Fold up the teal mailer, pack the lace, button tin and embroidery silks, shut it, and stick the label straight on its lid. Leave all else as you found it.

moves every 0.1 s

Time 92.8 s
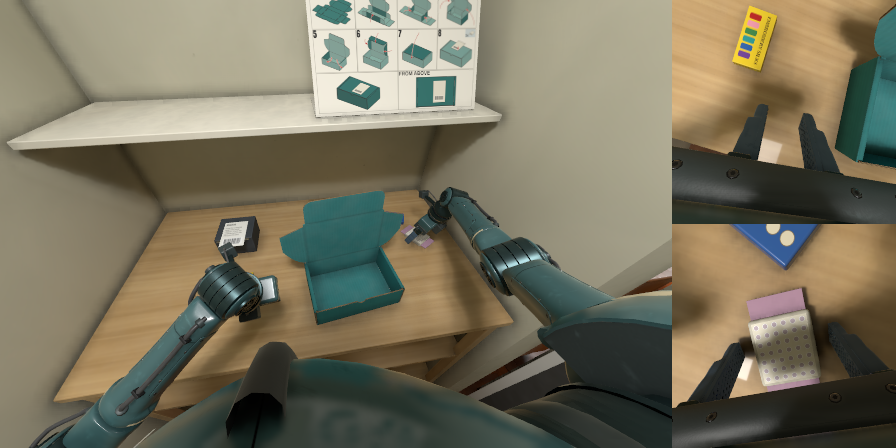C544 R575651394478594526578500563090e577582307 L454622314488590542596500527034e412607245 E486543

R500500500500500500497
R501500500500500500496
R500500500500500500497
hold
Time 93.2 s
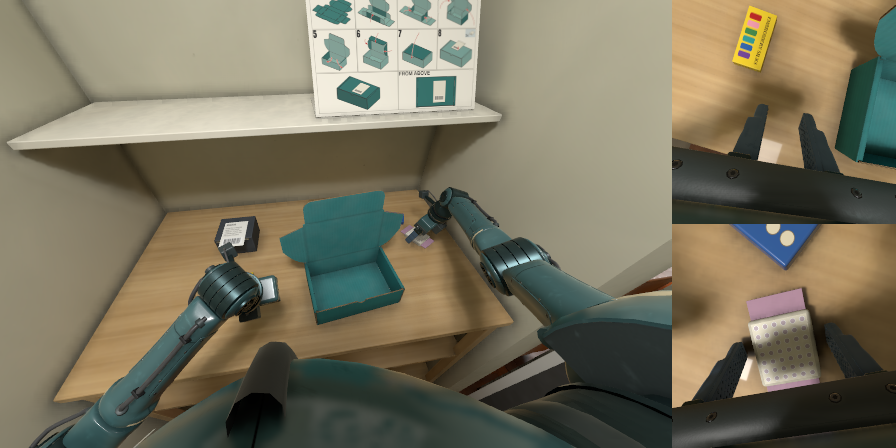C544 R575651394478594526578500563084e577582307 L454622314488590542596500527034e412607245 E486543

R500500500500500500497
hold
R500500500500500500497
hold
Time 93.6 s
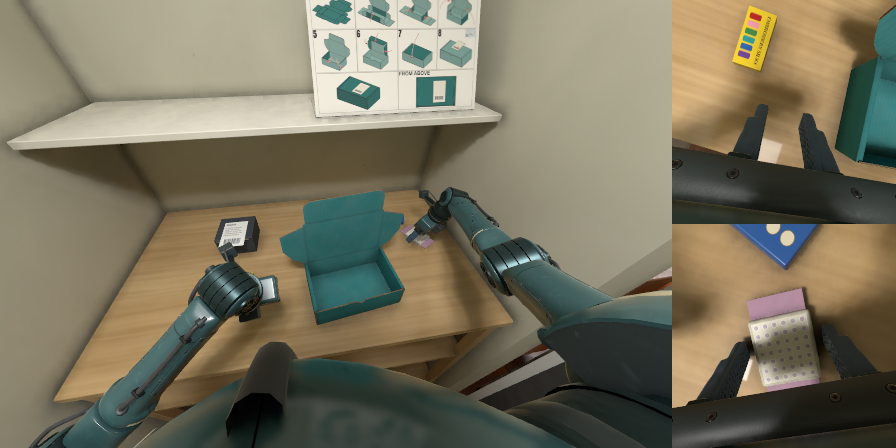C544 R575651394478594526578500563078e577582307 L454622314488590542596500527034e412607245 E486543

R500500500500500500497
hold
R500500500500500500497
hold
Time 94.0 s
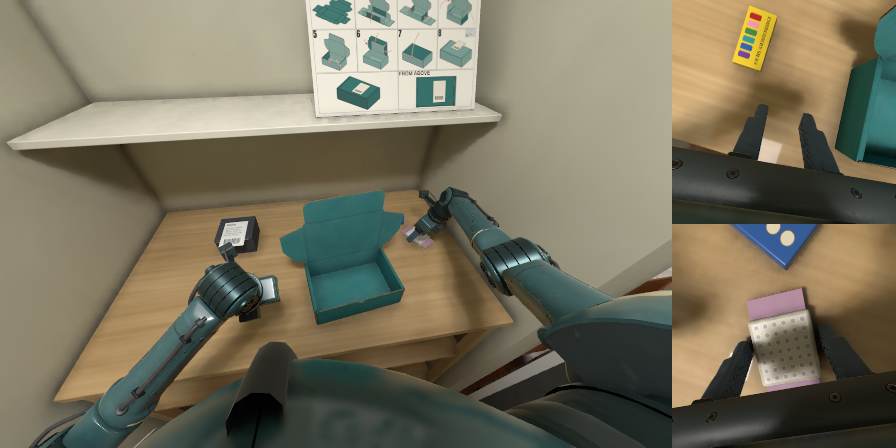C544 R575651394478594526578500563072e577582307 L454622314488590542596500527034e412607245 E486543

R500500500500500500497
hold
R500500500500500500497
hold
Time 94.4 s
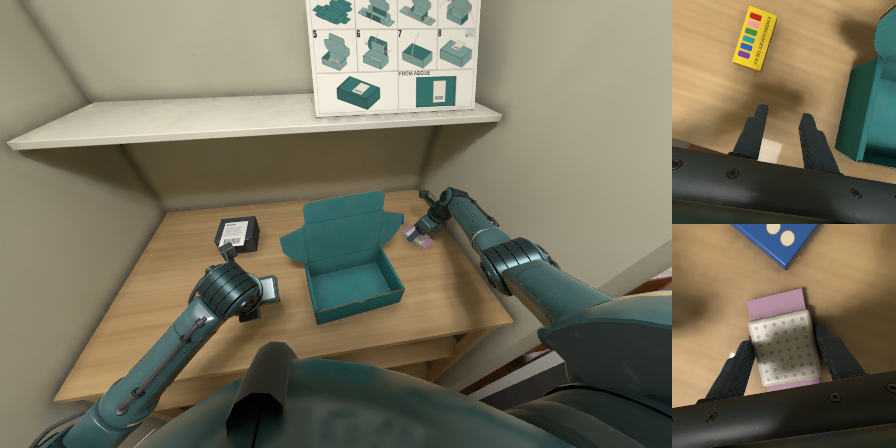C544 R575651394478594526578500563066e577582307 L454622314488590542596500527034e412607245 E486543

R500500500500500500497
hold
R500500500500500500497
hold
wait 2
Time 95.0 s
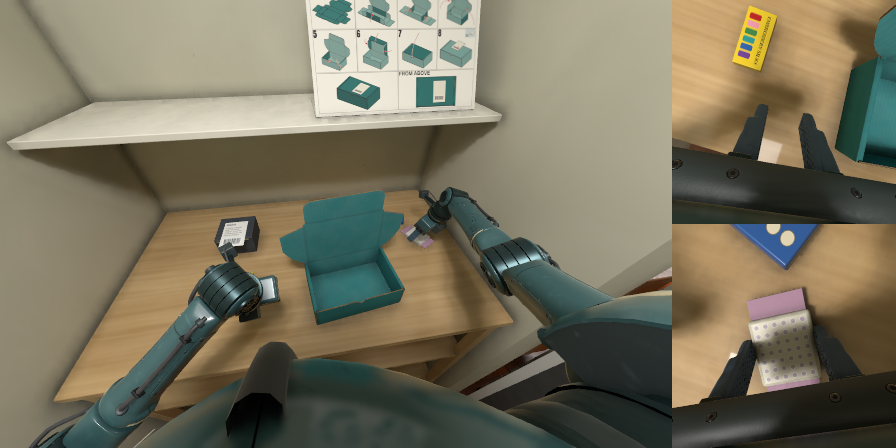C544 R575651394478594526578500563061e577582307 L454622314488590542596500527034e412607245 E486543

R501490500
R501479499
R501467497
R501460494
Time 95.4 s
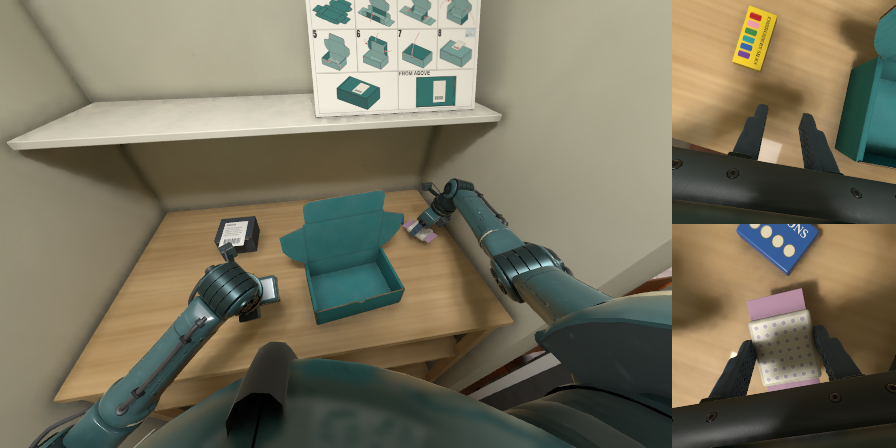C544 R575640393479594527578500563061e581583305 L454622314488590542596500527034e412607245 E486543

R502455491
R502457486499500500500
R500472471495504499500
R496489455490508497500
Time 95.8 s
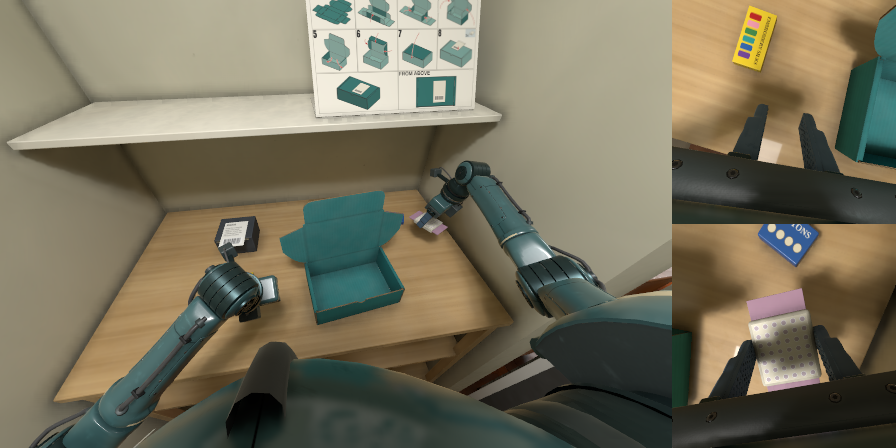C544 R575626384481595523580502560061e590584299 L455622314488590542596500527034e412607245 E486543

R491496444488511496500
R486494439488512496500
R480492439490511496500
R474489443493511497500e514507476
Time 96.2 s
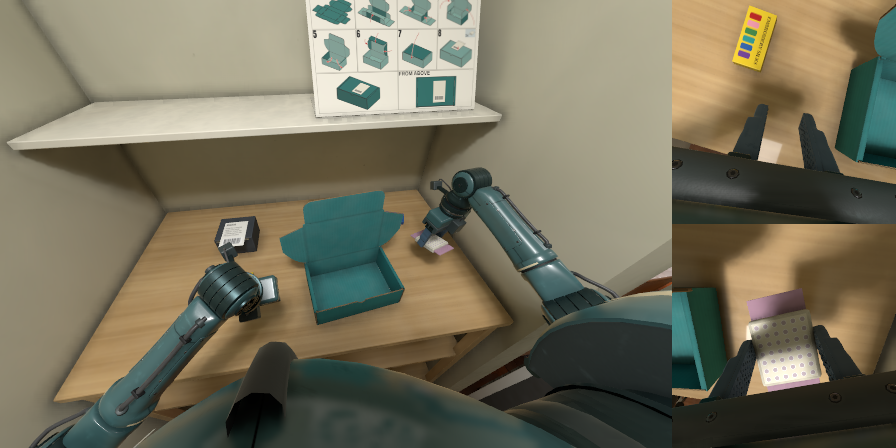C544 R568623359489599511589504546061e597590287 L454622314488590542596500527034e412607245 E486543

R465489450497510498500e518497483
R458490456500509498500e516491491
R449495464504508500500e503498498
R443499474507507501500
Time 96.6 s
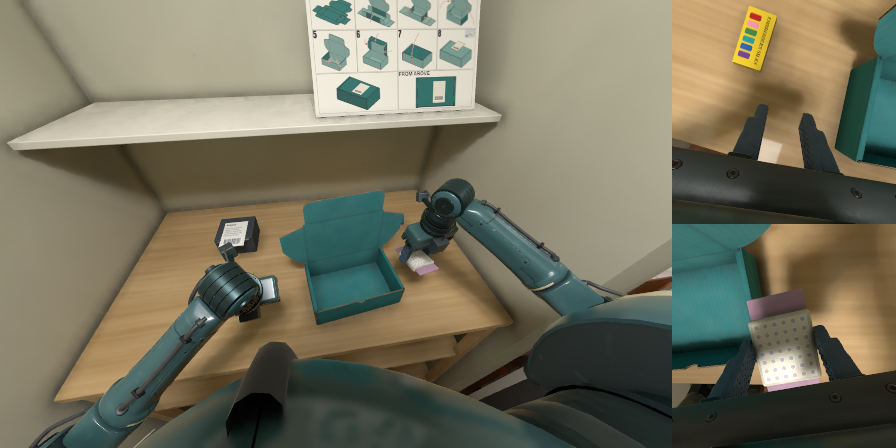C544 R549620342493598516594501534061e602589282 L454622314488590542596500527034e412607245 E486543

R439504486509506502500
R440507496511505503500
R448510502510503503500
R460509504509502503500
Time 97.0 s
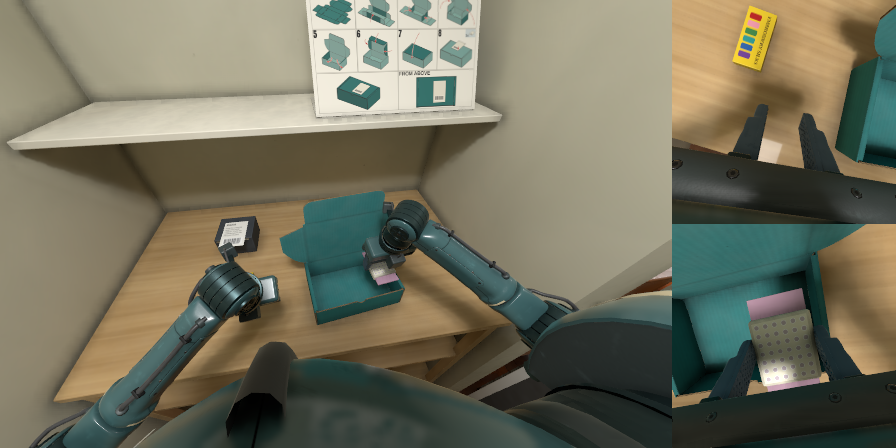C544 R525623340491595530596500528061e590597285 L455622314488590542596500527034e412607245 E486543

R477505504
R492502501
hold
hold
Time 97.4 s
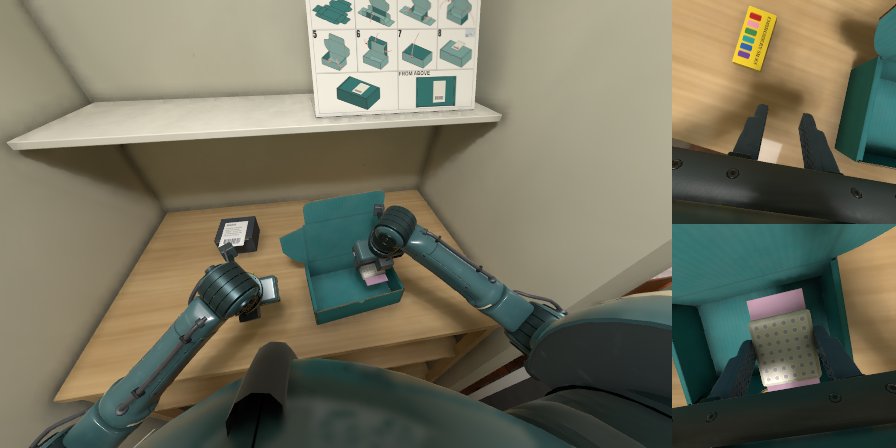C544 R522624341490594533596500527061e586599285 L455622314488590542596500527034e412607245 E486543

R500518500
R500535501
R500544500
R500543500
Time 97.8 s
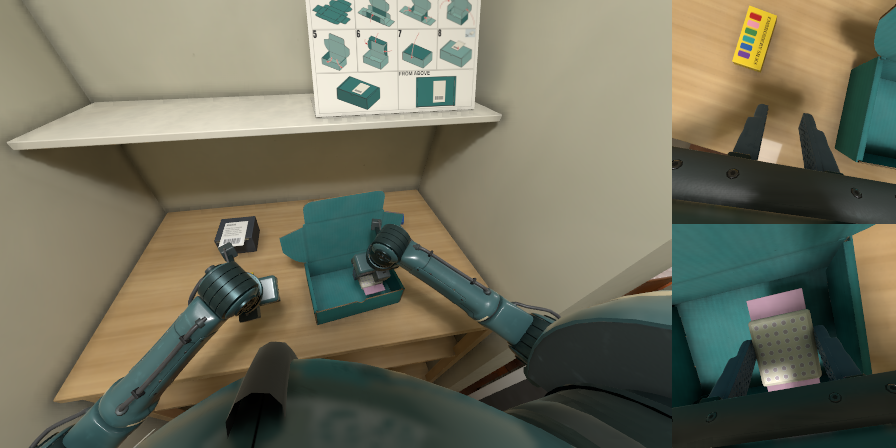C544 R522638341490594533596500527061e586602281 L454622314488590542596500527034e412607245 E486543

R499537500
R500528500
R500519500500501500500
R500512500500501500513
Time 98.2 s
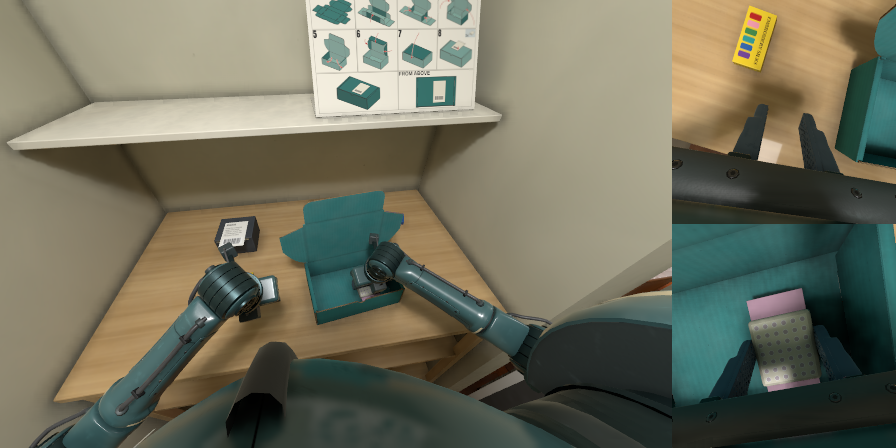C544 R522649342491594533596500527061e585604277 L454622314488590542596500527034e412607245 E486543

R499506499
R500502499
hold
hold
hold
